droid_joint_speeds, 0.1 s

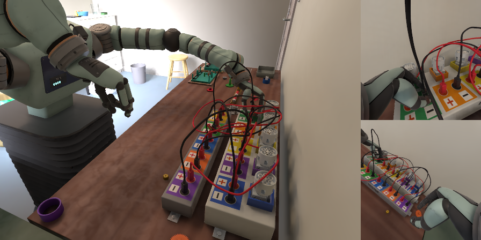R joints 100 90 -60 118 109 -83 85, 544 -235 241, 0 18 -98, 100 0 0, 12, tips 13 22 104, 13 56 106, 6 37 63. L joints 97 46 -84 50 121 -36 41, 780 141 87, 4 -58 -81, -100 -7 0, 10, tips 13 -23 104, 13 -55 105, 5 -36 60. Torso joints 128. Base. Camera 798 -531 437, -33 79 -51, 93 38 -1

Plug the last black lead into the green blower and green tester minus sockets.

[0.00, 0.00, 0.00, 0.00, 0.00, 0.00, 0.00, 0.85, 0.000, 0.000, 0.000, 0.000, 0.000, 0.000, 0.000, 0.000, 0.000, 0.00, 0.01, 0.00, 0.01, 0.00, 0.00, 0.00, 0.90, -0.007, -0.027, -0.001, 0.003, 0.017, -0.001, 0.000, 0.000, 0.000, 0.000, 0.000, 0.000, 0.00]
